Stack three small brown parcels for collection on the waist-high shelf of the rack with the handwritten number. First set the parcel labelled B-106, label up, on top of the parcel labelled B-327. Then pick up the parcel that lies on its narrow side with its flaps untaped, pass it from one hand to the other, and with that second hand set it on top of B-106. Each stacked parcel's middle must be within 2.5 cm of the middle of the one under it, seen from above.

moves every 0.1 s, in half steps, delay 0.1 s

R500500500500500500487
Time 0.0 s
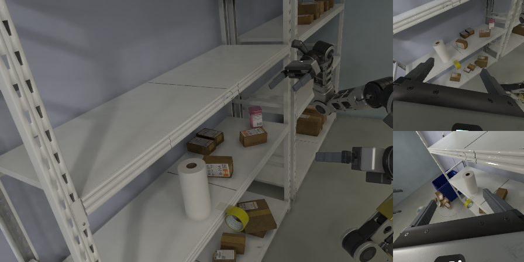C526 R559592506420537453456517588110e621636560 L564604408452538579585543530110e624644344

R508506503501502498500
R516518509504502495500
R524538525506504492500
R525560546510508487500
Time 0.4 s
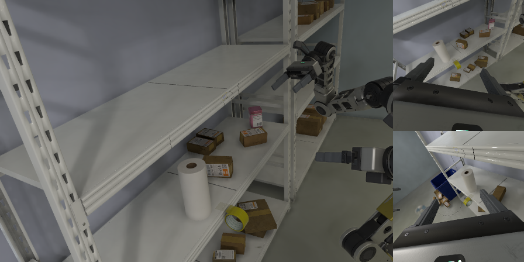C526 R562597508420541455458517589097e622639559 L564604408452538579585543530110e624644344

R522576564511510486500
R517584573512510484500e559556472
R511586578512508484500e578544479
R506584582512508487500e589528485
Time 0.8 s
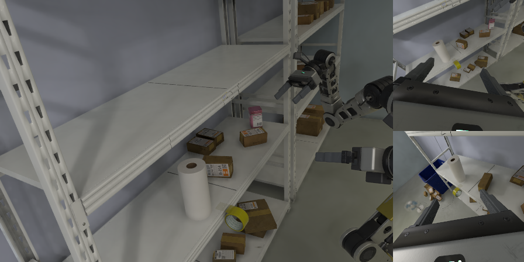C526 R566616525423554465466513593097e634651552 L564604408452538579585543530110e624644344

R502584584511508488500e574524481
R502582584511510488500e555522476
R499582584511510486500
R498582586510508487500
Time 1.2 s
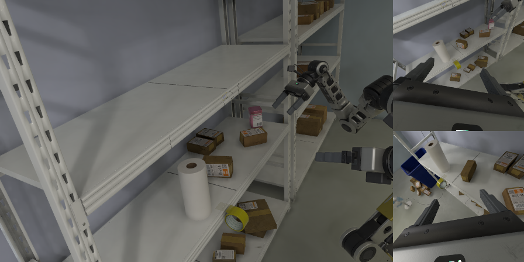C526 R566631541426562473473509596097e647656548 L564604408452538579585543530110e624644344

R495580586510508487500
R494576588510508487500
R491572588510508490500
R487570590509506492500
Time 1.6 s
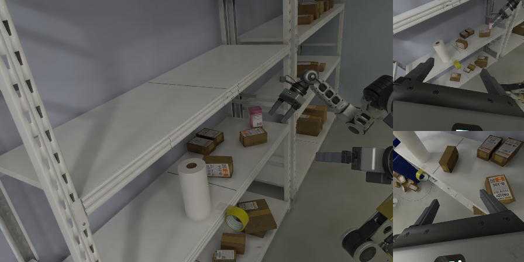C526 R565648560431570481478505597097e652657546 L564604408452538579585543530110e624644344

R482566594509506492500
R478560596507506490500
R473550592505506494500
R470538583505504496500
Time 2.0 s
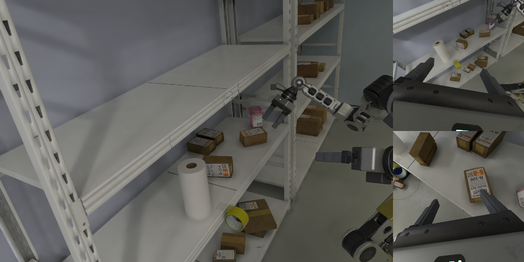C526 R560662580435575486481502598097e649653550 L564604408452538579585543530110e624644344

R475524566
R481512546503502500500
R486504525
hold
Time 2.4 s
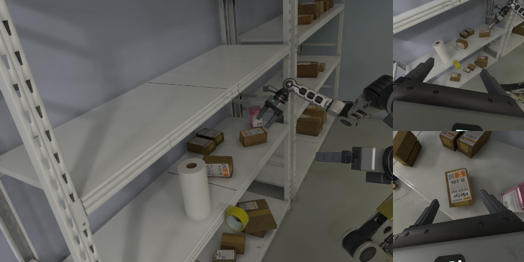C526 R556666590435575488483500598097e644650554 L564604408452538579585543530110e624644344

hold
hold
hold
R494512498
R489526494e492510491
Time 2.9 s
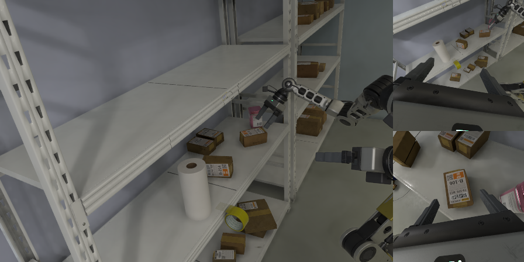C526 R556666590435575489483500599097e644650554 L564604408452538579585543530110e624644344

R483546492e490516487
R478558493498500499500e488516486
R479558494
R484546495500500500492
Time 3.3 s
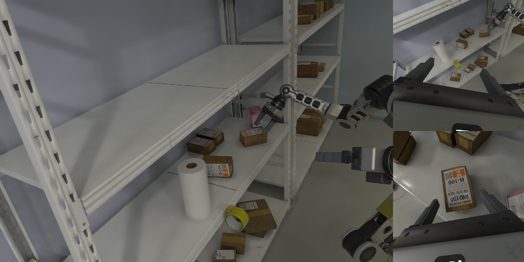C526 R552677589436576488483501599097e641653551 L564604408452538579585543530110e624644344

R490530497
R493518500
R497508500
R500504500
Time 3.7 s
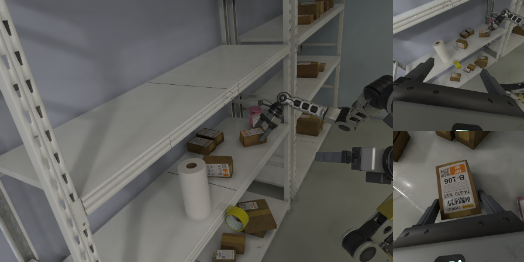C526 R550682589436576488483500598089e640654550 L564604408452538579585543530110e624644344

hold
R500500500500500500486
hold
hold
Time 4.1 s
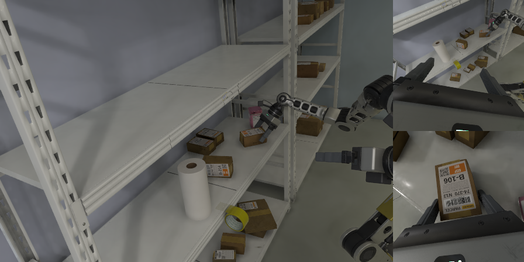C526 R550682589436576488483500598076e640654550 L564604408452538579585543530110e624644344

hold
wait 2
R500500500500500500496
hold
hold
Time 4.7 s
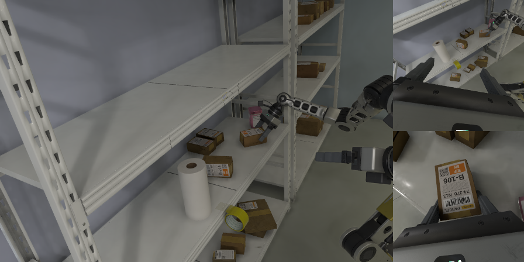C526 R550682589436576488483500598073e640654550 L564604408452538579585543530110e624644344

R500500500500500500496
hold
R500500500500500500496
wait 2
R498488499500502500500
R494472498
R482448497500506500500
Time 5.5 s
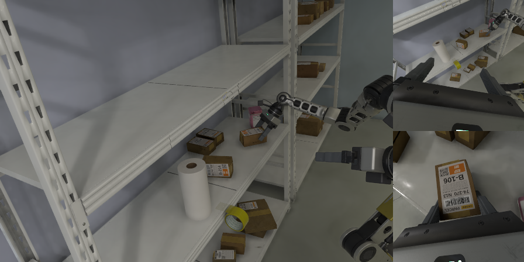C526 R549678588436576489484500599072e640653551 L564604408452538579585543530110e624644344

R469432494500510500500
R448426489500516500500
R432430484500522500500e454478515
R419444481500528500500e444478511
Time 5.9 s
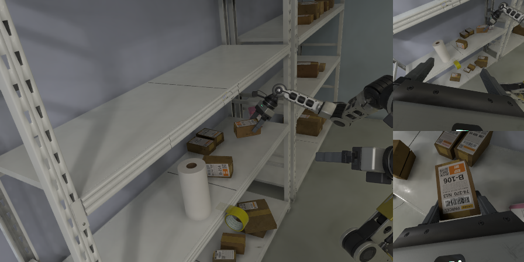C526 R539665586435576497495500600072e634648555 L564604408452538579585543530110e624644344

R411462478499532502500e440476507
R405478476499536502500e436472505
R402490477499536502500e430470500
R403498479500536500500e420470490
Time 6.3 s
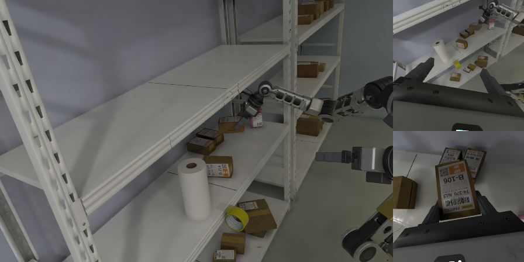C526 R517659581437576515523501597072e620642556 L564604408452538579585543530110e624644344

R403502482500536500500e411476475
R404508485500534503500e407474467
R404512491500532503500e407470457
R417514497499526502500e414466455
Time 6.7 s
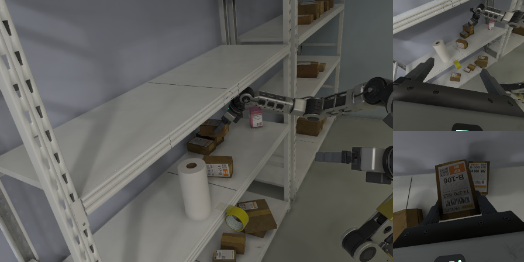C526 R497661579442576530547500588072e600636550 L564604408452538579585543530110e624644344

R432516501500520500500e425466456
R452516504500514500500e445470466
R468512503500508500500e466476475
hold
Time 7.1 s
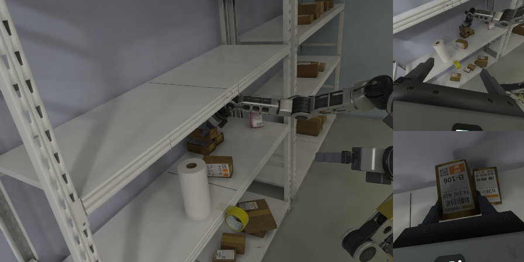C526 R488663580445576535555501584072e588629542 L564604408452538579585543530110e624644344

R496504499
hold
hold
R494510501
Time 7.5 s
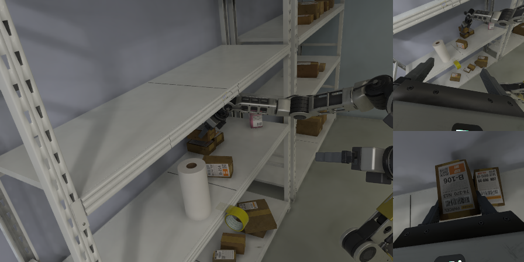C526 R488663580445576535554500584072e587629542 L564604408452538579585543530110e624644344

R490520503502498501500
R490528503e492494497
R493528502e494492498
R498522503e494496498
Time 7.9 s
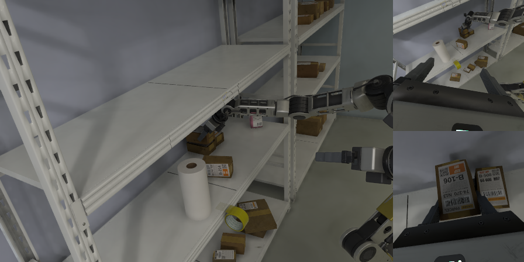C526 R486669581444575535554500584072e585628540 L564604408452538579585543530110e624644344

R498514499e497498500
R500506500
hold
hold
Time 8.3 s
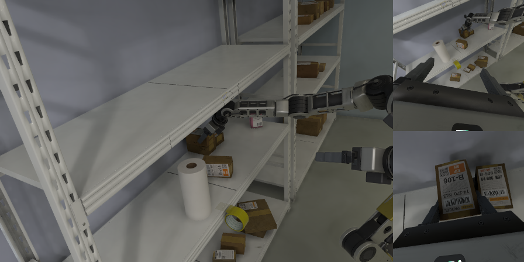C526 R486670581444575535554500584072e585628540 L564604408452538579585543530110e624644344

R500502500500500500538
hold
hold
hold
hold
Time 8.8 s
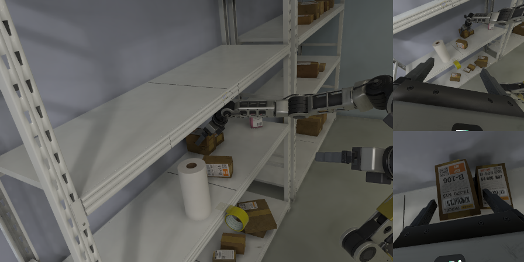C526 R486670581444575535554500584110e585628540 L564604408452538579585543530110e624644344

hold
R506490495500500500490
R514478488
R525460476498498499500
R536448462498496499500
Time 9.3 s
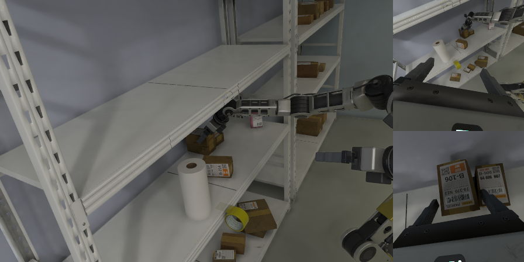C526 R489664577444576534553500585100e590629545 L564604408452538579585543530110e624644344

R545442446498494499500
R549446432498494496500
R544458418498492496500
R537474408496488495500
